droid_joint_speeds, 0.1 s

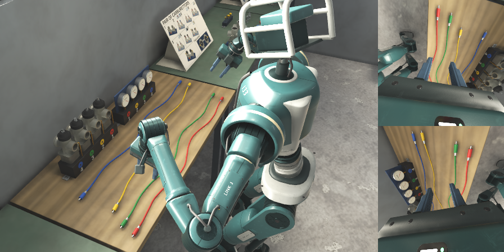R joints -11 54 34 137 -106 96 -76, 356 -352 183, 49 20 -85, -84 -17 -52, 42. L joints 4 78 16 132 -88 100 -54, 331 339 205, 19 -12 -97, 98 -8 20, 42. Torso joints 395. Base. Camera -90 992 1023, 31 -71 -64, -92 -40 1

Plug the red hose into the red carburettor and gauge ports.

[-0.13, 0.33, -0.53, 0.16, -0.66, 0.02, 0.22, 0.64, -0.19, 0.19, -0.45, 0.04, -0.68, -0.17, -0.19, 0.64, 0.000, 0.000, 0.000, 0.00]
